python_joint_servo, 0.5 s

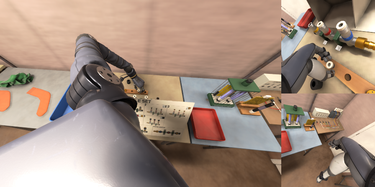R joints -2 119 21 113 104 -62 35, 475 -354 537, 0 0 -100, 100 0 0, 96, tips 15 -12 123, 21 106 124, 4 106 125, -13 107 122, -28 104 102. L joints 39 81 -90 82 149 -40 -116, 329 456 42, 0 0 -100, -34 94 0, 32, tips 15 -23 125, 24 -71 126, 6 -70 126, -10 -40 66, -21 -39 59. Torso joints 888. Base. Head 57 58. Camera 88 57 734, 29 44 -85, 83 -55 0
right.servo_j([-0.040, 2.080, 0.358, 1.974, 1.810, -1.075, 0.604])
right.gripper.move(0.096)
right.move_thumb(0.015, -0.012, 0.123)
right.move_index(0.021, 0.106, 0.124)
right.move_middle(0.004, 0.106, 0.125)
right.move_ring(-0.013, 0.107, 0.122)
right.move_little(-0.028, 0.104, 0.102)
left.servo_j([0.676, 1.410, -1.578, 1.436, 2.594, -0.693, -2.033])
left.gripper.move(0.032)
left.move_thumb(0.015, -0.023, 0.125)
left.move_index(0.024, -0.071, 0.126)
left.move_middle(0.006, -0.070, 0.126)
left.move_ring(-0.010, -0.040, 0.066)
left.move_little(-0.021, -0.039, 0.059)
torso.move(0.888)
base.move(0.000, 0.000, 0.000)
head.move(0.987, 1.013)

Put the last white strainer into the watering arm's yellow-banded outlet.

left.servo_j([0.676, 1.411, -1.579, 1.437, 2.593, -0.692, -2.033])
left.gripper.move(0.004)
left.move_thumb(0.015, -0.033, 0.125)
left.move_index(0.024, -0.057, 0.125)
left.move_middle(0.006, -0.060, 0.126)
left.move_ring(-0.010, -0.040, 0.065)
left.move_little(-0.021, -0.040, 0.059)
